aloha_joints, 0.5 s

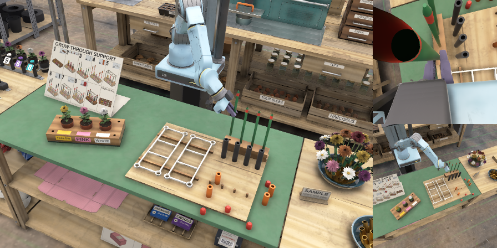R joints -27 45 11 91 56 40 -122, 529 455 207, -1 73 -68, 100 1 0, 9. Torso joints 571. Base. Camera 1697 683 1064, -73 -28 -63, -40 92 5
[-0.471, 0.788, 0.184, 1.594, 0.971, 0.696, -2.129, 0.13, 0.571, 0.000, 0.000, 0.000]

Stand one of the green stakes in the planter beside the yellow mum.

[-0.412, 0.709, 0.191, 1.697, 0.999, 0.704, -2.179, 0.00, 0.572, 0.000, 0.000, 0.000]
